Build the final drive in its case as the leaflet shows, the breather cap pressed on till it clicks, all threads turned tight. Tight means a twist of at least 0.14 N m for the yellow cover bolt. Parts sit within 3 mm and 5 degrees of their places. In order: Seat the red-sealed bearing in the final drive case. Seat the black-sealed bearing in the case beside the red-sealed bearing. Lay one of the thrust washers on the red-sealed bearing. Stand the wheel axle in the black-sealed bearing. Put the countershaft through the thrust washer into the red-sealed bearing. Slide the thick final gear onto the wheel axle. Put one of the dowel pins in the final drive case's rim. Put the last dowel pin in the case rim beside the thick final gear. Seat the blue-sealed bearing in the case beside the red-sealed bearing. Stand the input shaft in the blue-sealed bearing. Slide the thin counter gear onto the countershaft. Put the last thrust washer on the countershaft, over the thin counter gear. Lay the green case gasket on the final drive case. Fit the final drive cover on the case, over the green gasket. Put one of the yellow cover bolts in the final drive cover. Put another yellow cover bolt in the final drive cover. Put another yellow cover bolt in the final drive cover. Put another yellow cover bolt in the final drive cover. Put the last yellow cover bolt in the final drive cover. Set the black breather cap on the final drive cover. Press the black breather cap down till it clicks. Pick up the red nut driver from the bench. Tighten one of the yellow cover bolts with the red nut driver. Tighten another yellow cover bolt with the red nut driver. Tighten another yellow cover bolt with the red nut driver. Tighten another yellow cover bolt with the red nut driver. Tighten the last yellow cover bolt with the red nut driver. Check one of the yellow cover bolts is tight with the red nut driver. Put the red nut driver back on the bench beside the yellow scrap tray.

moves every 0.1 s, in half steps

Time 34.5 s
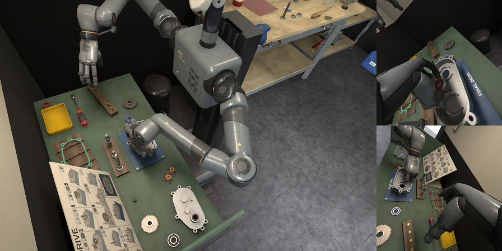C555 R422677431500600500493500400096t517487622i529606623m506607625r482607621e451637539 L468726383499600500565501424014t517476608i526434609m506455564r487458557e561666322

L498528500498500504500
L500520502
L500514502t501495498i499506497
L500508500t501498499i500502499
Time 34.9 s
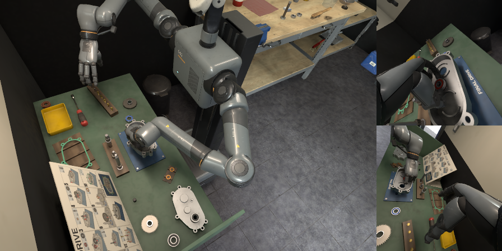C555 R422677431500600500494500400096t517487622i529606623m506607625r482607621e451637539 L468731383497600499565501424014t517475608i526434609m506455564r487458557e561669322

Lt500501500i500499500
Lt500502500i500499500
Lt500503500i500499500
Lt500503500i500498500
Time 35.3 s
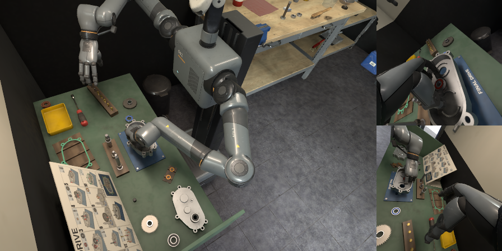C555 R422677431500600500494500400096t517487622i529606623m506607625r482607621e451637539 L468731383497600499565501424017t517477607i526432609m506455564r487458557e561669322

Lt500507501i501493500m500500502r500501502
Lt500508501i501491500m500501505r500501505
Lt501508500i501491500m500500506r500502506
Lt501505500m500500506r500501506
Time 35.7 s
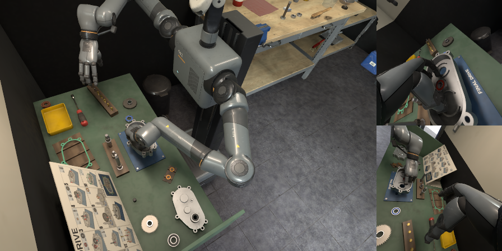C555 R422677431500600500493500400096t517487622i529606623m506607625r482607621e451637539 L468731383497600499565501424026t517483608i527425609m506456567r487459560e561669322

L500500500m500500506r500501505
L500492500t500499500i500500501r500500504
L500484500t500496499i500505499m500500502r500500501
L500476500t500492499i499508498m500500497r500500497
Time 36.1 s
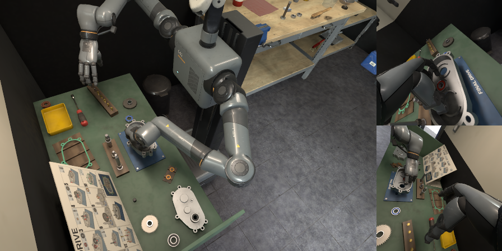C555 R422677431500600500493500400096t517487622i529606623m506607625r482607621e451637539 L468729383497600499565501424028t517484608i527423609m506456574r487460566e561668322

L500470500t500492499i499509498r500500497e502476496
L500458500t500501500i500499501m500500502r500500502
L500446500
L500448500
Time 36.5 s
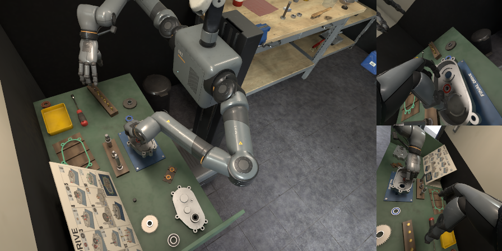C555 R422677431500600500494500400096t517487622i529606623m506607625r482607621e451637539 L468720383497600499565501424023t517481607i526427608m506456574r487460566e561662321

L500456500m500500501
L500474500
hold
L500500500
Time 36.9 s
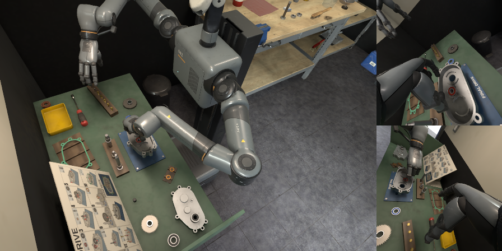C555 R422677431500600500494500400096t517487622i529606623m506607625r482607621e451637539 L468714383497600499565501424026t517483607i527425609m506456575r487460567e562659321

hold
B499500500
B490500500
B475500500
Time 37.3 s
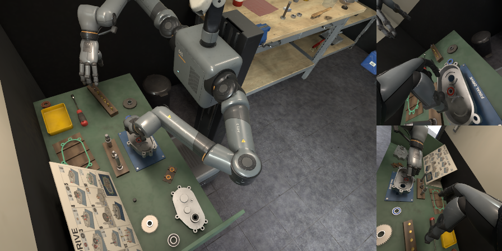C555 R423678432500600500493500400096t517487622i529606623m506607625r482607621e453637540 L469715384498600500565501424026t517483607i527425609m506456575r487460567e563659322

B461500500
B454500501
B454500501
B463500500
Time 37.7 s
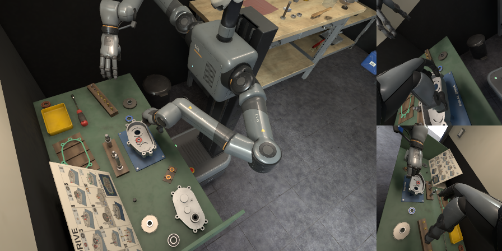C555 R442676443499600500494500400096t517487622i529606623m506607625r482607621e468637549 L488714395497600499565501424026t517483607i527425609m506456575r487460567e579660332

B478500500
hold
hold
hold
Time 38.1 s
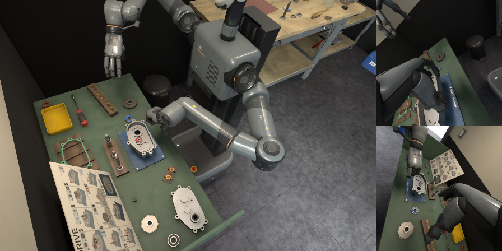C555 R443677444500600500494500400096t517487622i529606623m506607625r482607621e473637552 L489715396497600499565501424026t517483607i527425609m506456575r487460567e583660335

hold
hold
hold
hold
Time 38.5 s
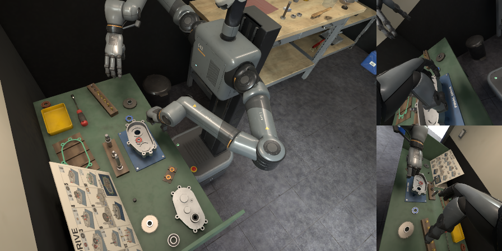C555 R443677444500600500494500400096t517487622i529606623m506607625r482607621e473637552 L490714396497600499565501424026t517483607i527425609m506456575r487460567e583660335

hold
Lt500500501i500499502
Lt500504508i501493510
Lt499514514i501481515
